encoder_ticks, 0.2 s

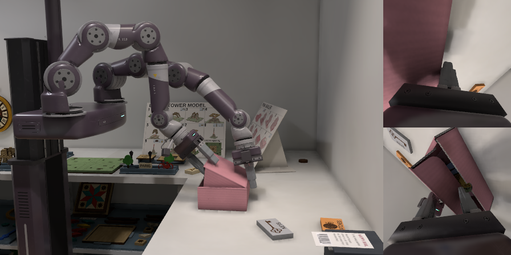R joints -33 38 38 100 34 -42 -65, 481 -18 882, 71 1 -71, -63 46 -62, 55. L joints -16 76 15 40 16 34 -88, 628 -4 815, 21 -22 -95, 98 0 22, 0. Torso joints 758. Base. Camera 680 -1350 1208, -19 97 -15, 98 19 -2
1675,2485,2481,3187,2434,1567,1311,55,1871,2914,2220,2505,2229,2435,1047,0,758,0,0,2048

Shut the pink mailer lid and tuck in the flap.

1686,2498,2469,3175,2436,1611,1304,59,1871,2914,2220,2505,2229,2436,1047,0,758,0,0,2048
